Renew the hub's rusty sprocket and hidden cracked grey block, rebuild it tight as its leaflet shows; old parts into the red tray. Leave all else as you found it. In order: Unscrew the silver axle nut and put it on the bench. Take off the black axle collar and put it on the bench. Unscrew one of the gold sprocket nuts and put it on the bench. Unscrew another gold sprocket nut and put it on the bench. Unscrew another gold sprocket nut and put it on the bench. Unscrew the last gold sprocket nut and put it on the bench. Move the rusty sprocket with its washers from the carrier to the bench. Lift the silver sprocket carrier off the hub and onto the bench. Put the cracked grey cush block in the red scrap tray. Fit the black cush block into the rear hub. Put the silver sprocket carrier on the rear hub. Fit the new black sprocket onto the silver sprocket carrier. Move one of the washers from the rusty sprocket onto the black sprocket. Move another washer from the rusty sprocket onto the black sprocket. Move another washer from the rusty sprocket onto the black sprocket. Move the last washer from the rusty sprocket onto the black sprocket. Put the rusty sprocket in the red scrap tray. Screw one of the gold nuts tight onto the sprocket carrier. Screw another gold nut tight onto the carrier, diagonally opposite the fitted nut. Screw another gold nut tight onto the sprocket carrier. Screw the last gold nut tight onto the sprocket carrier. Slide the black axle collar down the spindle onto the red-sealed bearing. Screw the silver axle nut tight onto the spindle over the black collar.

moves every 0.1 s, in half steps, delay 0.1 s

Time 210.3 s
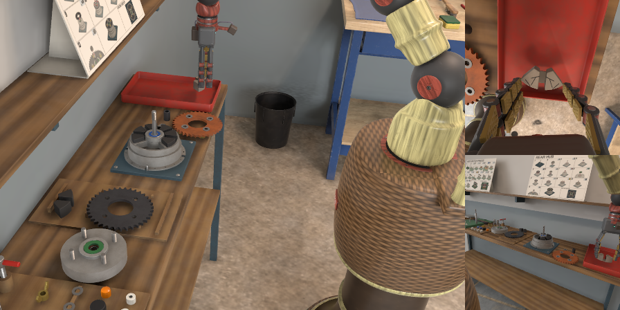C533 R488685647500600500500500600073e550568593

R497512507
R500520507
R501532506
R499540505
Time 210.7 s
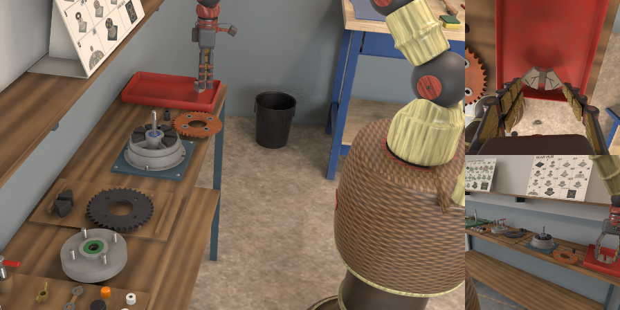C533 R488687647500600500500500600073e550570594

R496538505
R494530506
R496520505
R496512505
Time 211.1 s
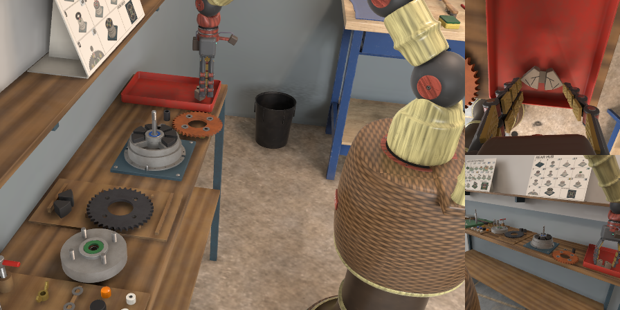C533 R488694647500600500500500600073e549573595

R496510505
hold
hold
R498506504500500500500
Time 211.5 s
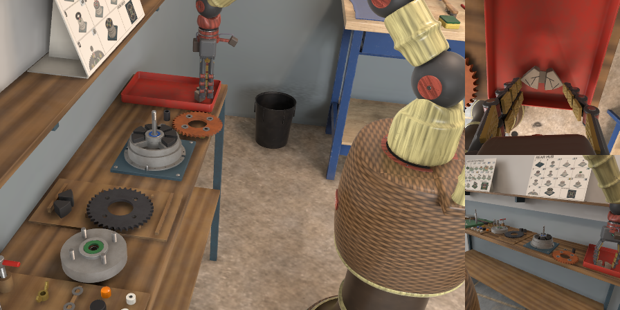C533 R489694647500600500500500600073e549573595

hold
hold
hold
R498504504500500500500
hold
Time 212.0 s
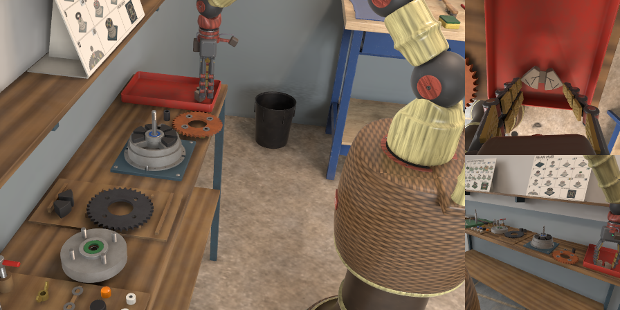C533 R489694647499600501500499600073e549572595

hold
hold
hold
R495504503500500500514
hold
